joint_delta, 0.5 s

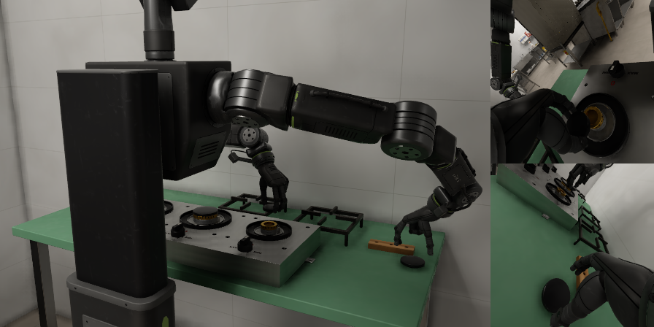R joints 59 74 -93 62 142 -61 -107, 419 -494 53, -1 0 -100, 34 94 0, 74, tips 13 -4 105, 20 82 105, 6 82 105, -8 33 55, -18 33 50. L joints 66 12 -90 98 87 -57 -37, 346 -128 126, 1 0 -100, 45 90 0, 38, tips 13 -13 105, 20 -64 105, 5 -63 105, -8 -35 47, -18 -34 43. Torso joints 784. Base. Camera -734 -637 521, 86 47 -22, 48 -88 -1

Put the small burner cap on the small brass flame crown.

R500500500501500500501500t500500500i500500500m500501500r500500500l500500500 L489463484471551463371485t502476495i499512498m500511497r500501501l500500500 B500500500
